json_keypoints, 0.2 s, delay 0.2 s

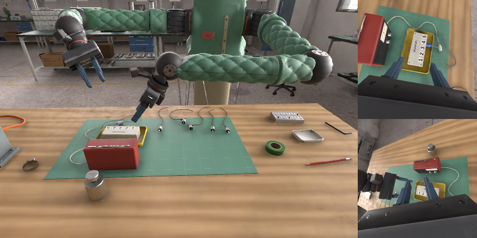R 807 -378 1059, 49 56 -67, 47 -81 -34, 34. L 773 -261 932, 9 -57 -82, -99 -14 -2, 68. Camera 1365 -8 1276, -85 -15 -51, -17 99 0
{"right": {"points": [748.7, -445.4, 1139.2, 794.7, -356.0, 1068.3, 820.2, -399.7, 1050.1]}, "left": {"points": [761.9, -193.1, 1029.9, 729.7, -267.3, 931.0, 816.6, -255.0, 932.4]}}

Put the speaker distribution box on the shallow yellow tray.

{"right": {"points": [749.6, -445.9, 1138.4, 795.5, -356.5, 1067.5, 821.0, -400.2, 1049.3]}, "left": {"points": [761.3, -183.7, 1045.6, 728.9, -257.9, 946.8, 815.7, -245.6, 948.0]}}
